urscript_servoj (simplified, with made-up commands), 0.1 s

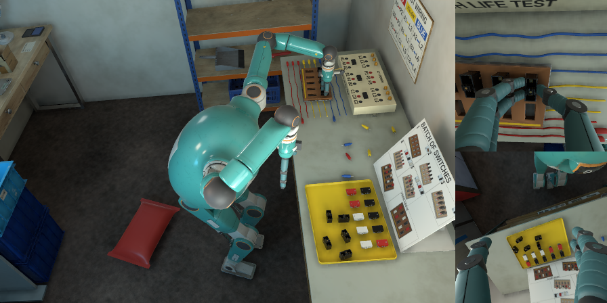R joints 8 139 67 105 -35 104 152, 320 -190 1153, 0 0 -100, 0 100 0, 126, tips 0 -75 146, 12 74 147, -12 74 147. L joints 111 122 -97 101 -76 78 -77, 368 578 860, -2 2 -100, 22 -98 -3, 14, tips 0 15 145, 12 -16 146, -12 -16 146. Torso joints 368. Base. Camera 484 -1022 2188, -28 62 -74, 95 28 -12
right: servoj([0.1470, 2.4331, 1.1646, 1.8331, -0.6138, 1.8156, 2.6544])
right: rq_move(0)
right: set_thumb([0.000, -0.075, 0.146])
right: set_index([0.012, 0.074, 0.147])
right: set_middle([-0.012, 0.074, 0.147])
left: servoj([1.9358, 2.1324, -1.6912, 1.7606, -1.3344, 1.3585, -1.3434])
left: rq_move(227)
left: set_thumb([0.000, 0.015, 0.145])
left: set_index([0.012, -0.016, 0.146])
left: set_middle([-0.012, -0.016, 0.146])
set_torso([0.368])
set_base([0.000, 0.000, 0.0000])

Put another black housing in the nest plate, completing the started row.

left: servoj([1.9346, 2.1327, -1.6909, 1.7611, -1.3344, 1.3570, -1.3436])
left: rq_move(218)
left: set_thumb([0.000, 0.018, 0.145])
left: set_index([0.012, -0.019, 0.146])
left: set_middle([-0.012, -0.019, 0.146])
set_base([0.000, 0.000, 0.0002])
